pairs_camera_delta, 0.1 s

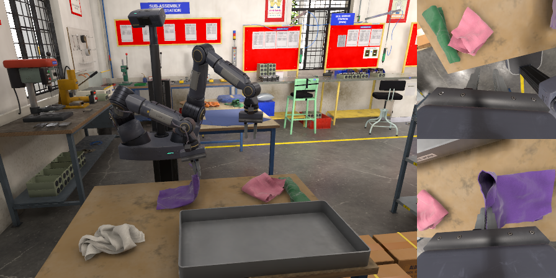R -48 157 1223, 21 96 20, -98 20 4, 3. L 205 -15 1315, 2 95 32, -97 -6 25, 30. Base. Camera 665, -3 -95 -32

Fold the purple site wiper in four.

R: position x=+20 y=+11 z=+5 rotation rx=+0.3 ry=+0.3 rz=-1.0 grip=-3 | L: rotation rx=+0.0 ry=+0.0 rz=-0.1 | base forward=+0 left=+0 turn_left=+0.0
